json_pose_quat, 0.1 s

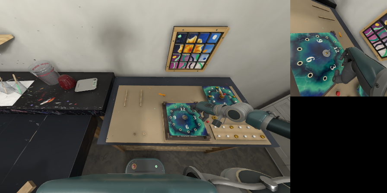R 388 -323 879, 0 1 -100, 84 55 0, 22, tips 17 21 106, 17 73 108, 6 43 74, -10 40 66, -21 39 60. Base. Head 0 54. Camera 125 -5 1441, 59 0 -81, 0 -100 0
{"arm": {"position": [0.388, -0.323, 0.879], "rotation": [0.005, -0.475, -0.880, -0.005], "gripper": 0.022, "thumb": [0.017, 0.021, 0.106], "index": [0.017, 0.073, 0.108], "middle": [0.006, 0.043, 0.074], "ring": [-0.010, 0.040, 0.066], "little": [-0.021, 0.039, 0.060]}, "base": [0.000, 0.000, 0.000], "head": [0.002, 0.942]}

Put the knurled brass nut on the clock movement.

{"arm": {"position": [0.391, -0.378, 0.868], "rotation": [0.001, -0.443, -0.896, -0.003], "index": [0.016, 0.073, 0.108]}, "head": [0.001, 0.941]}
